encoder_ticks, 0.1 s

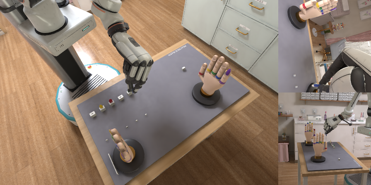R joints -8 19 127 -124 34 83, 642 -47 897, 16 -58 -80, 98 19 6, 0, tips 22 58 176, 23 75 178, 9 64 90, -15 60 80, -31 60 72. Torso joints 518. Base. Camera 885 -257 1373, -38 37 -85, 79 61 -8
1956,2267,3488,641,2437,2996,0,22,58,176,23,75,178,9,64,90,-15,60,80,-31,60,72,518,0,0,2048

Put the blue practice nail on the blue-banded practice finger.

1953,2266,3437,643,2340,2972,0,24,75,170,26,58,171,9,64,89,-15,61,79,-31,60,72,518,0,0,2048
